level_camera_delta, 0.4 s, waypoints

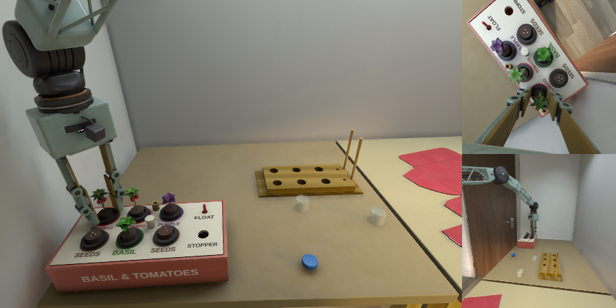R -305 377 455, 0 100 0, -67 0 -74, 44. Base. Camera 487, -2 48 88, 100 4 0

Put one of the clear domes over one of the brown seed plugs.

R515412503500500500500 B500500500
